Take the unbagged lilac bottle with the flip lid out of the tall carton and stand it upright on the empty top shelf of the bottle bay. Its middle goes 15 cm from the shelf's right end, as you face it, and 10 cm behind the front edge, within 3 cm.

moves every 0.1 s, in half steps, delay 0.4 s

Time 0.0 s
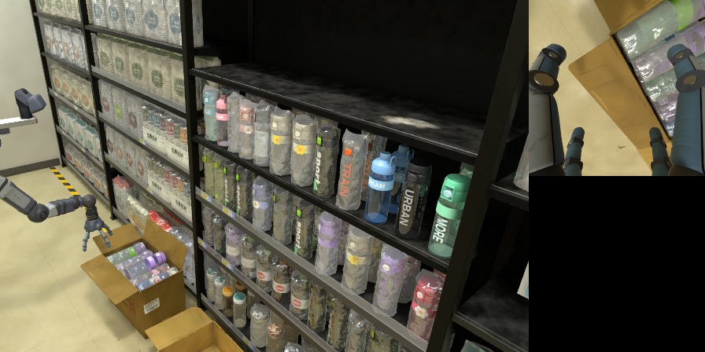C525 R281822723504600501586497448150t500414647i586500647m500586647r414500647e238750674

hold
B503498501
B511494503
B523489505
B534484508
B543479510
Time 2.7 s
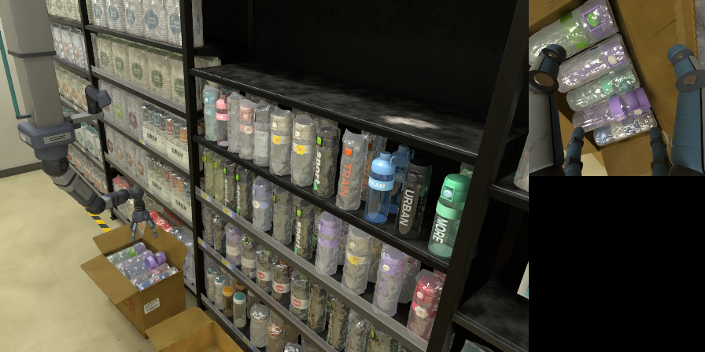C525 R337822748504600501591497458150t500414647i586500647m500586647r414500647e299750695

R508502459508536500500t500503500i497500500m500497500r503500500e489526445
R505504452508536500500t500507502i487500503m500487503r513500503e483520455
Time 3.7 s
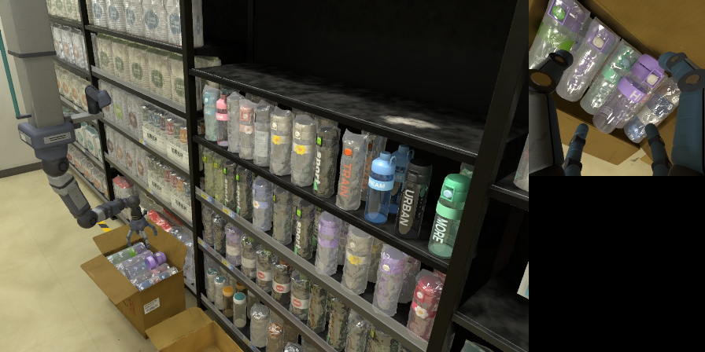C525 R340824728509599511550505413120t500430649i566500649m500566649r434500649e293760672

R504516466508534500500
R504522466508536500500
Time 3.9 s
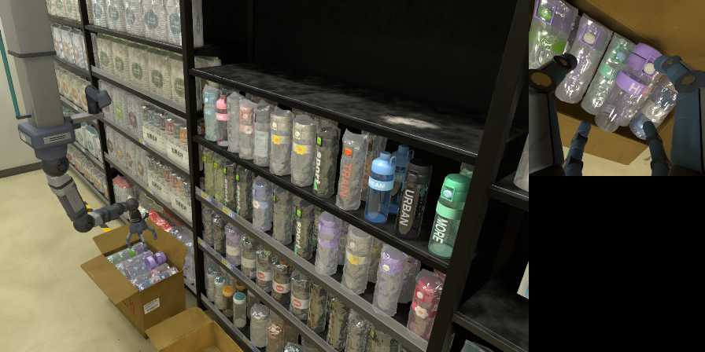C525 R341825725510599511543506410135t500424647i575500648m500575648r425500648e291761667

R504526474508534500500
R503526484508528500500
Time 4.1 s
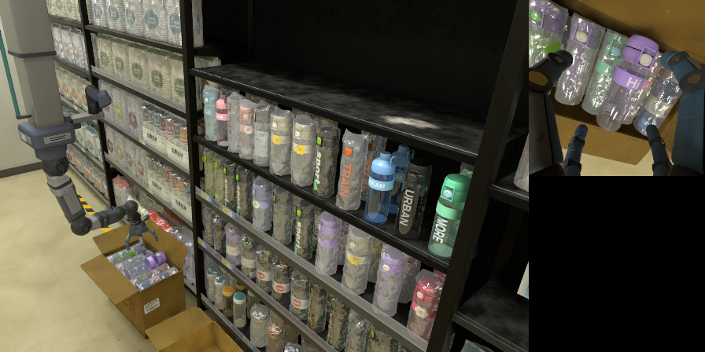C525 R341826721512598513529509405139t500422647i578500647m500578647r422500647e289762663

R502522492506520500500
R500514496502510500500
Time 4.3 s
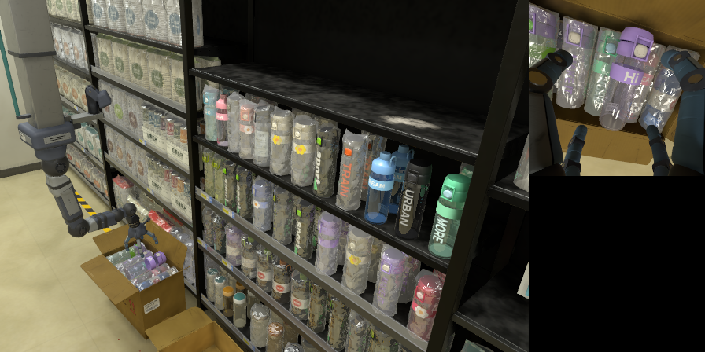C525 R342828718514598514516512402140t500422647i578500647m500578647r422500647e287762660

hold
hold
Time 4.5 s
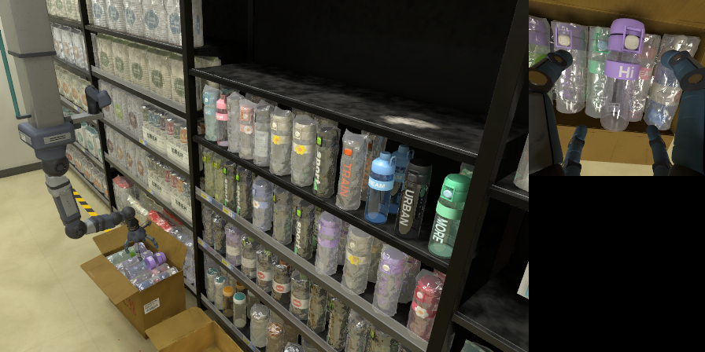C525 R342831716515598515505515401140t500422647i578500647m500578647r422500647e286762659

hold
R502516498496500506500t500501500i499500500m500499500r501500500
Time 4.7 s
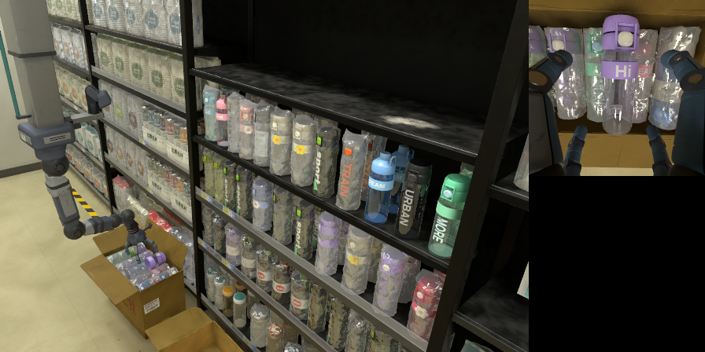C525 R342833715516597516501516401140t500422647i578500647m500578647r422500647e285763658

R502534496489500513500
R504542498483500515500
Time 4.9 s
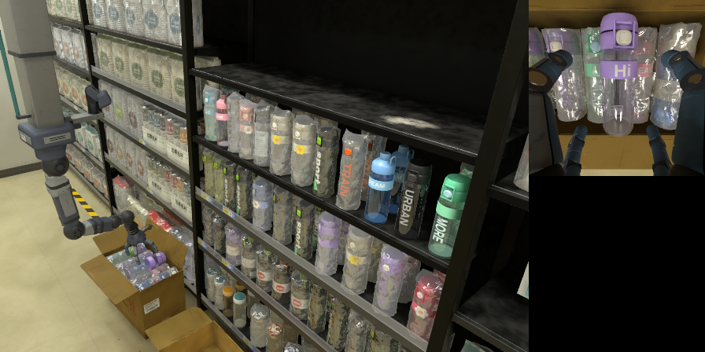C525 R342833715516597516501516401140t500422647i578500647m500578647r422500647e285763658

R502546500483500517500t500502500i498500500m500498500r502500500
R500550498485500515500i496500501m500497501r503500501
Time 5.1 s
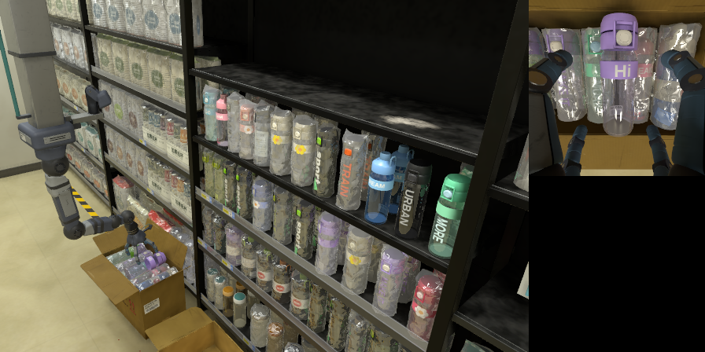C525 R342834715514598515501515401139t500422647i578500647m500578647r422500647e286762659

R500550496489500511500t500508501i488500502m500488502r512500502
R500548496494500506500t500502500i498500500m500498500r502500500
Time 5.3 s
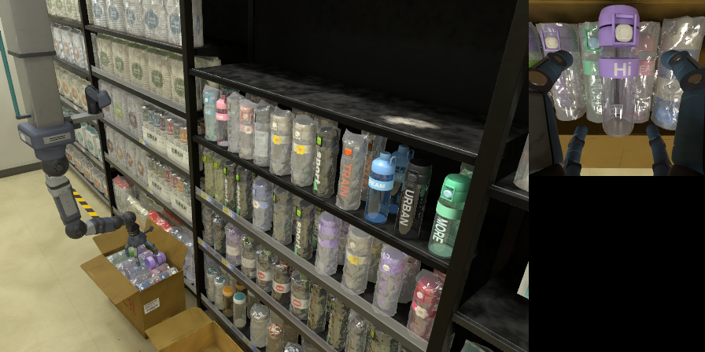C525 R342838714510599510500510401138t500423647i577500647m500577647r423500647e290762663

R500546498t500503500i497500499m500498499r502500499
R500540498i499500499m500499499r501500499
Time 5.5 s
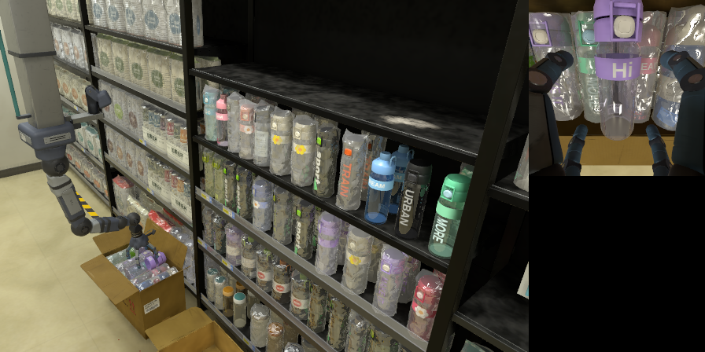C525 R342843714504600504500504400136t500424647i576500647m500576647r424500647e295761668

R500530500t500502499
R500516502t500503500
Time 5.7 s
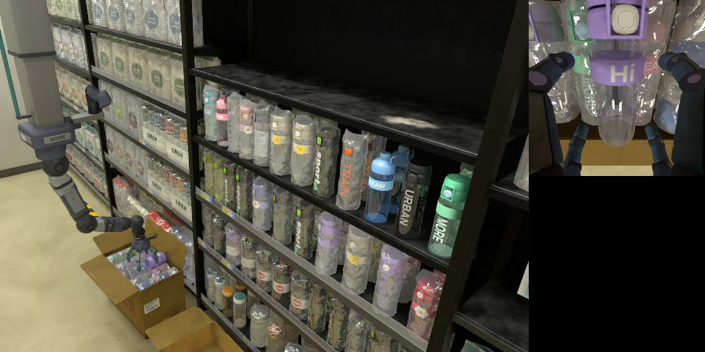C525 R342850714500600500500500400125t500428647i569500648m500570648r430500648e298759671

Rt500505501i492500501m500493501r507500501
Rt500501500i499500500m500499500r501500500
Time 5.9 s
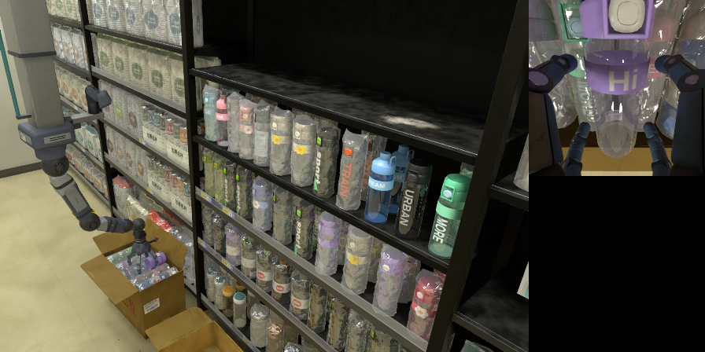C525 R342855713500600500500500400126t500429647i570500647m500570647r430500647e300759673

Rt500501500i497500500m500497500r503500500
Rt500508500i489500500m500488500r512500500
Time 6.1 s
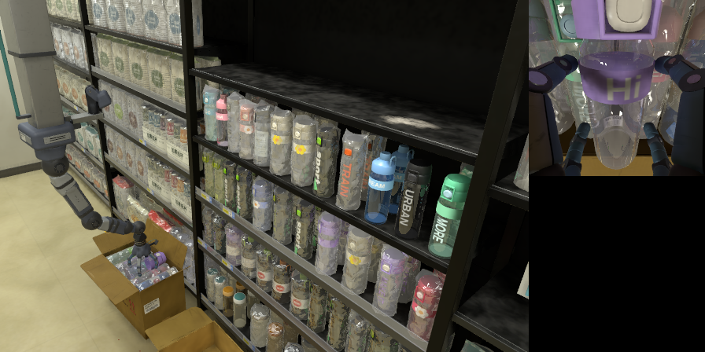C525 R342857714500600500500500400123t500430646i569500647m500569647r431500647e302758674

Rt500517500i476500499m500475499r525500499
Rt500523498i468500496m500468496r532500496
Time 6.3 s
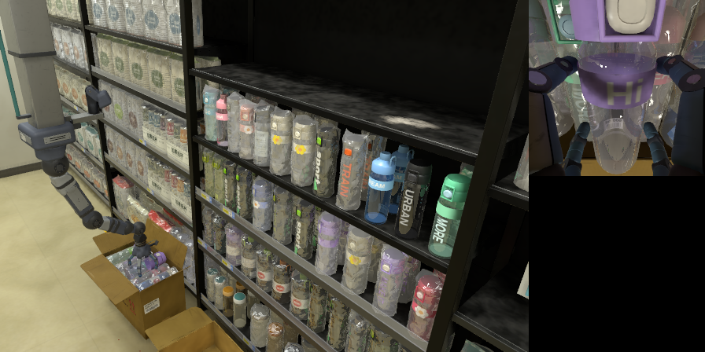C525 R342857714500600500500500400118t500432647i566500647m500567647r434500647e302758674

Rt500518498m500474496
Rt500521497i474497495m497474495r527503495
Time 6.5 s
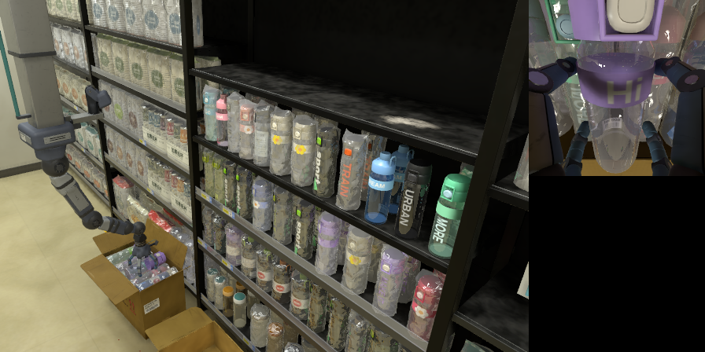C525 R342857714500600500500500400117t500432647i565500647m500566647r434500647e301758674

Ri474495495r526505495
Rt500519498i474494495m495475495
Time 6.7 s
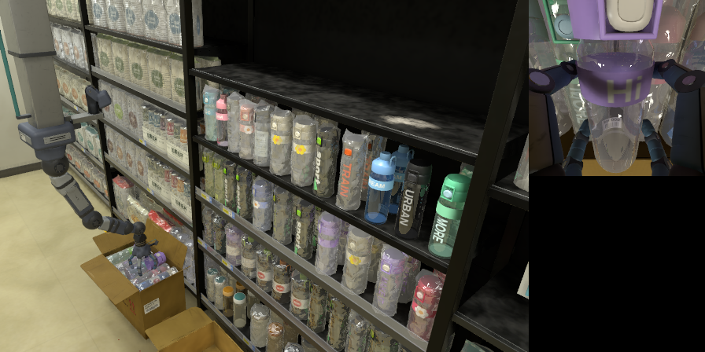C525 R342857714500600500500500400096t500442647i554502647m502554647r446498647e301758674

Ri474493495r526506495
Ri474492495m494475495
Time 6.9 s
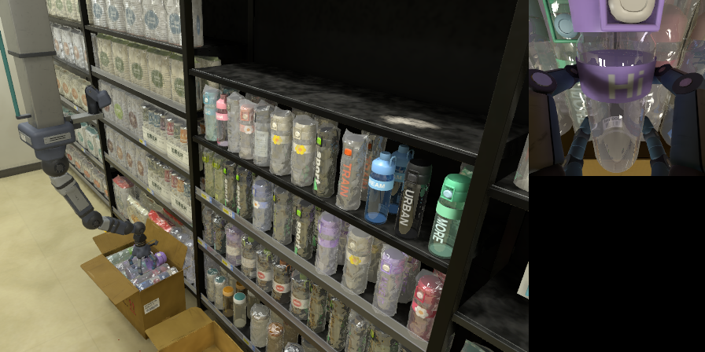C525 R342857714500600500500500400093t500443647i553503647m503553647r447497647e301758674

hold
Ri474491495m493475495r525508495
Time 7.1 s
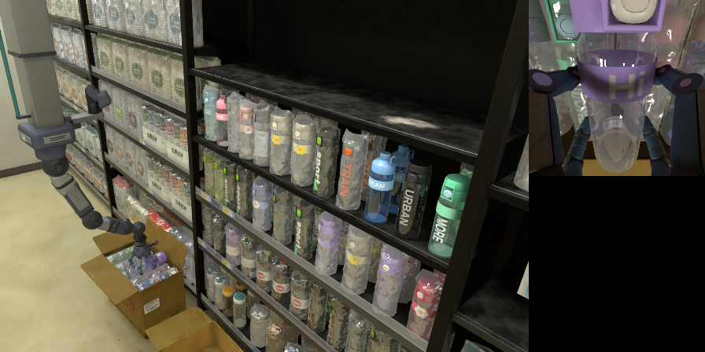C525 R342857714500600500500500400093t500444647i553503647m503553647r447497647e301758674

R500494500e500492502
R500482500i474489495e500480502
R500468500e500468502
R500458500i474488494m492475495r526509495e500460500
R500450500e498458496
R500444500e494460494
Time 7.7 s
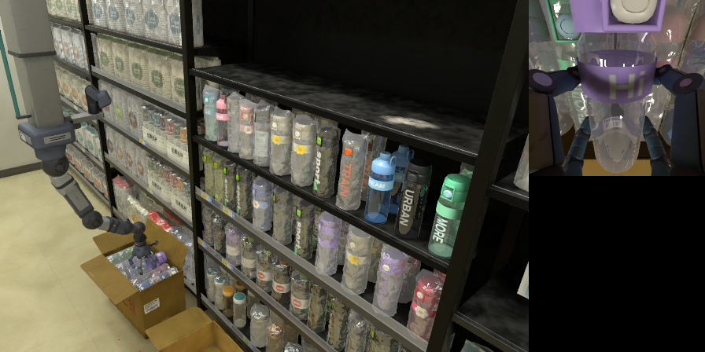C525 R342855714500600500500500400093t500444647i553503647m503553647r447497647e302756674

R500446500i474487494m490475495r525511495e496460494
R500454500e498458498
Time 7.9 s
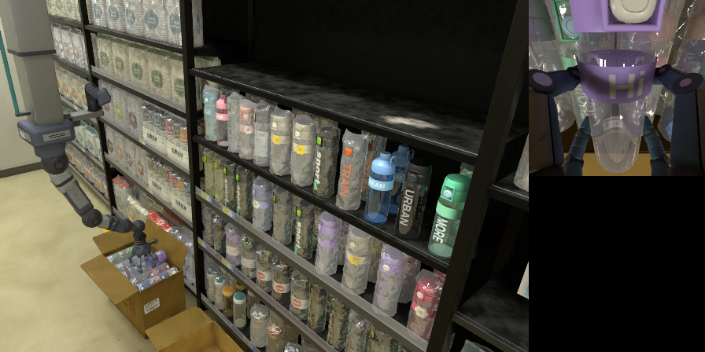C525 R342850714500600500500500400093t500444647i553503647m503553647r447498647e301752674

R500458500e500458502
R500458500i474486494m489475495r526511495e500458502
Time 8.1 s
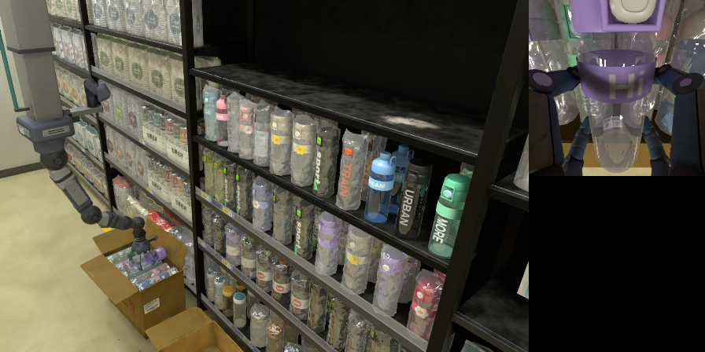C525 R342844714500600500500500400093t500444647i553503647m503553647r447498647e301747673

R500458500e500458502
R500458500i474485494r526512495e502458502
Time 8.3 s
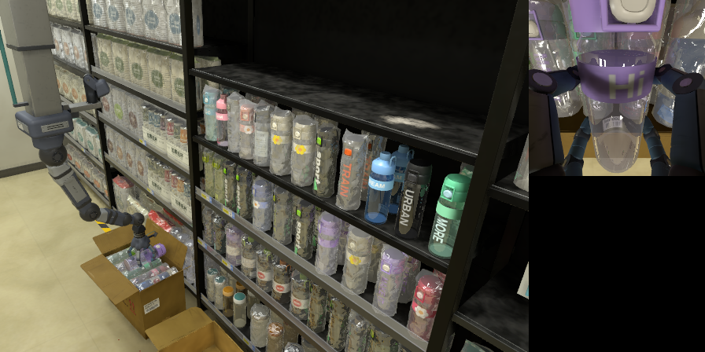C525 R342840714500600500500500400093t500444647i553503647m503553647r447498647e300743673

R502456500e500458500
R500458500i474484494m488475495r526513495e500458502
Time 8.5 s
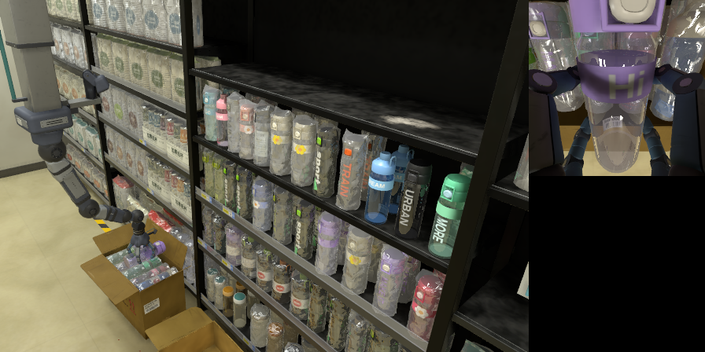C525 R342836714500600500500500400093t500444647i553503647m503553647r447498647e300738673

R500458500e500458500
R500458500e500458502
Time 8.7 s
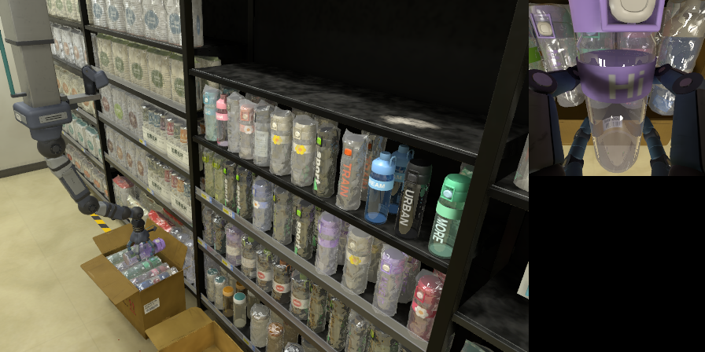C525 R342830714500600500500500400093t500444647i553502647m503553647r447498647e301734673

R500458500i474483494m487475495r526514495e500458502
R500464500e504456504
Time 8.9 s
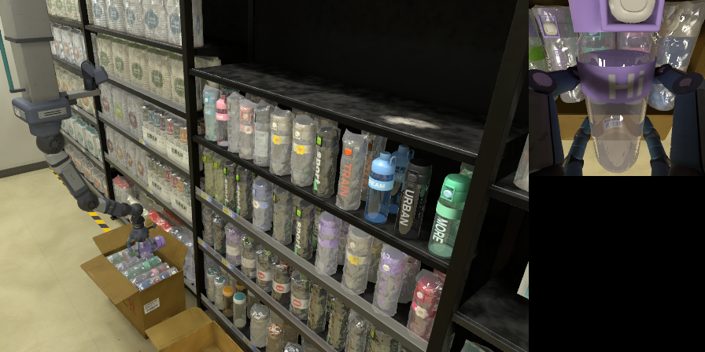C525 R342826714500600500500500400093t500444647i553502647m503553647r447498647e301729673

R500474500e506460508
Ri474482494m486475495r526515494e504476506
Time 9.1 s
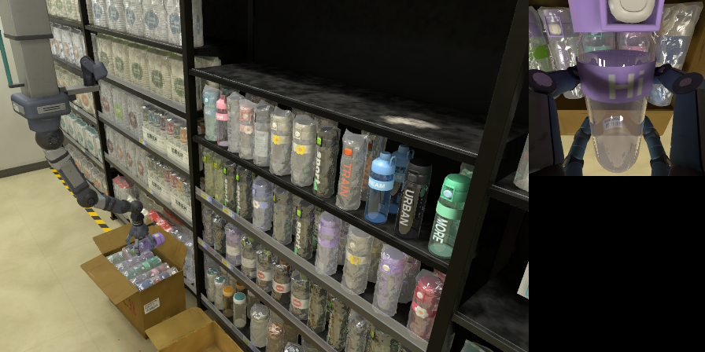C525 R342822714500600500500500400093t500444647i553502647m503553647r447498647e301724673

R500496500
hold
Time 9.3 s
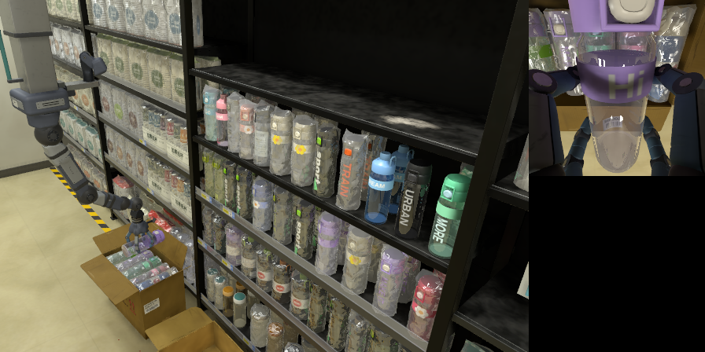C525 R342818713500600500500500400093t500444647i553502647m503553647r447498647e301720673

Rm485475495r526516494
hold
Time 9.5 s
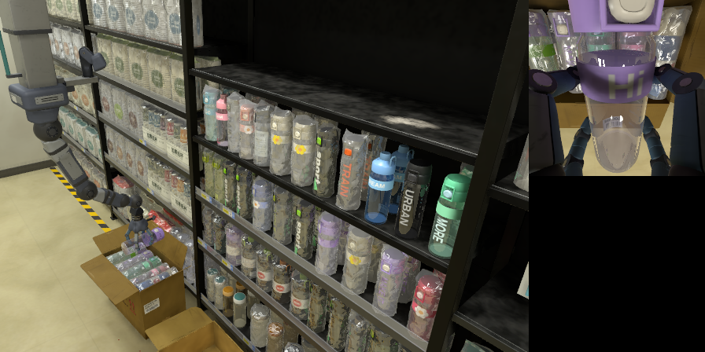C525 R342815714500600500500500400093t500444647i553502647m503553647r447498647e302716674

Rm484475495
R511482489502506498500
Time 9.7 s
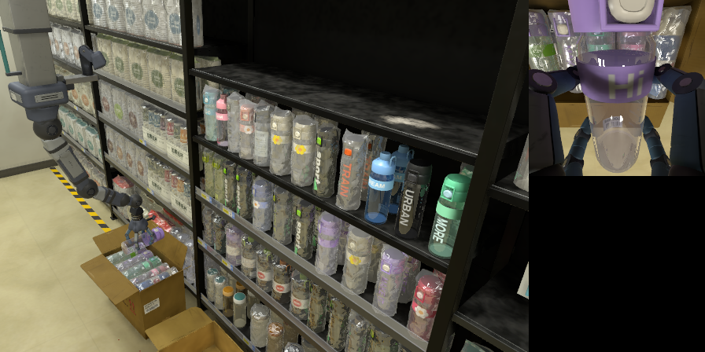C525 R342815713500600500500500400093t500444647i553502647m503553647r447498647e302716674

R526458474506512494500
R538438460509518489500m483475494r526517494
R545426451511522487500
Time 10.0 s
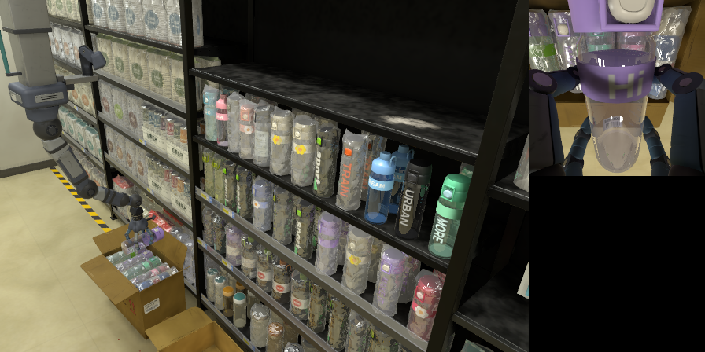C525 R342815713500600500500500400093t500444647i553502647m503553647r447498647e302716674

R551418449511524485500
R553416447509526485500
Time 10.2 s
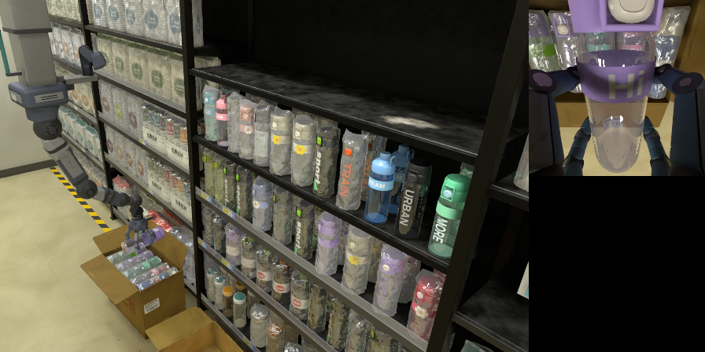C525 R344813712501600501497501400093t500444647i553502647m503553647r447498647e299718670

R553416449509524483500
R553416449507524484500
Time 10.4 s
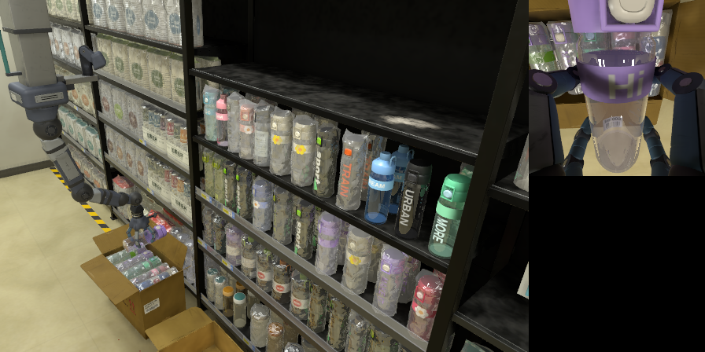C525 R350803706507600506487507401093t500444647i553502647m503553647r447499647e294720664

R553416449507522484500
R553418449507522484500
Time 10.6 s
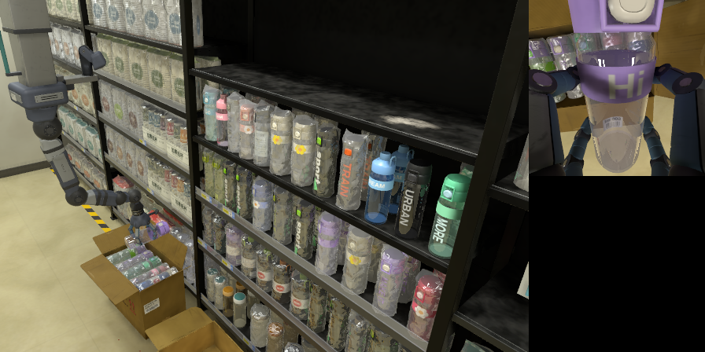C525 R355794700513599509479511403093t500444647i553502647m503553647r447499647e291720660

R555418447507522484500
R555418445507520482500
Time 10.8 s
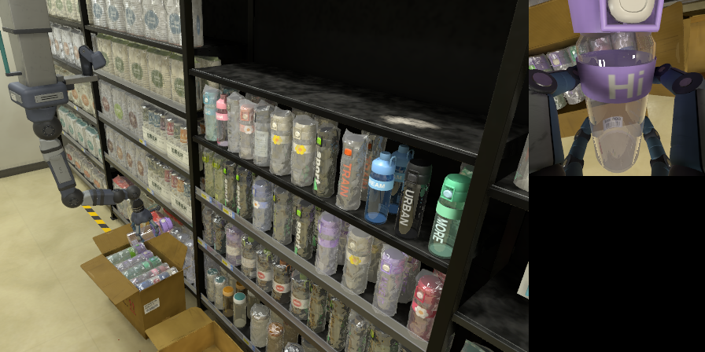C525 R361785695520597510471516406093t500444647i553502647m503553647r447499647e289721658

R557418444505520482500
R555418445503518482500
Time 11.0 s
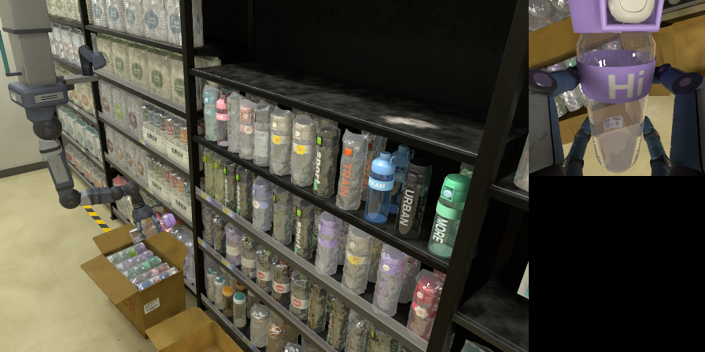C525 R365778691525596511466519408093t500444647i553502647m503553647r447499647e288721657

R555418445503518482500
R553418447503518482500
